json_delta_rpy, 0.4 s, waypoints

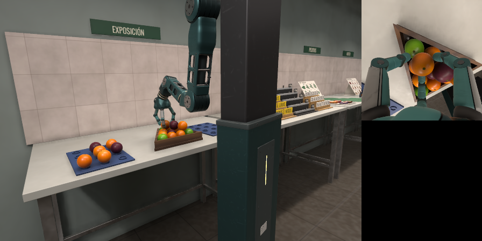R 452 -90 93, 3 -13 -99, -97 -25 0, 57, tips 0 -36 152, 32 18 152, -32 18 152. Base. Camera -437 603 323, 72 -66 -19, -68 -73 -4

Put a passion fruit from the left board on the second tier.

{"arm": {"position": {"x": 0.2, "y": 8.8, "z": 30.4}, "rotation": {"roll": 0.0, "pitch": 0.0, "yaw": 1.0}, "grip": 0.41, "thumb": {"thumb_x": 0.0, "thumb_y": -2.1, "thumb_z": 0.0}, "index": {"index_x": 2.0, "index_y": 1.0, "index_z": 0.0}, "middle": {"middle_x": -2.0, "middle_y": 1.0, "middle_z": 0.0}}}
